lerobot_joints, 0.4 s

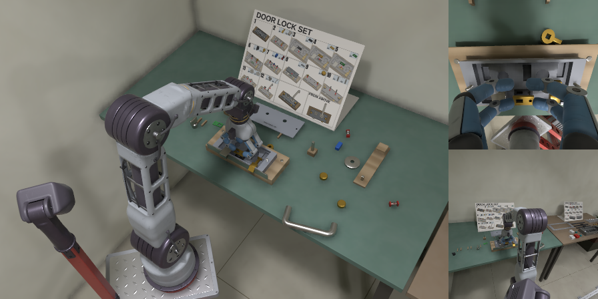R joints 48 3 121 0 56 89, 587 -293 58, 0 0 -100, -73 -68 0, 16, tips 18 -20 129, 18 12 127, -18 22 131, -18 -23 131. Torso joints 186. Base. Camera -295 -185 1143, 64 -3 -77, -17 -98 -10
{"j1.pos": 47.5, "j2.pos": 3.2, "j3.pos": 121.0, "j4.pos": 0.0, "j5.pos": 55.7, "j6.pos": 89.3, "grip.pos": 13, "thumb_x.pos": 18.4, "thumb_y.pos": -20.4, "thumb_z.pos": 128.7, "index_x.pos": 18.4, "index_y.pos": 11.7, "index_z.pos": 127.4, "middle_x.pos": -18.4, "middle_y.pos": 22.5, "middle_z.pos": 130.7, "ring_x.pos": -18.4, "ring_y.pos": -22.7, "ring_z.pos": 130.8, "t1.pos": 185.5, "forward.pos": 0.0, "left.pos": 0.0, "turn_left.pos": 0.0}

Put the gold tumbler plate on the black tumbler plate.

{"j1.pos": 47.4, "j2.pos": 3.5, "j3.pos": 121.2, "j4.pos": -0.2, "j5.pos": 55.2, "j6.pos": 89.3, "grip.pos": 13, "thumb_x.pos": 18.4, "thumb_y.pos": -20.3, "thumb_z.pos": 128.7, "index_x.pos": 18.4, "index_y.pos": 11.7, "index_z.pos": 127.3, "middle_x.pos": -18.4, "middle_y.pos": 13.5, "middle_z.pos": 126.7, "ring_x.pos": -18.4, "ring_y.pos": -12.9, "ring_z.pos": 126.8, "t1.pos": 185.6, "forward.pos": -0.1, "left.pos": 0.0, "turn_left.pos": 0.0}
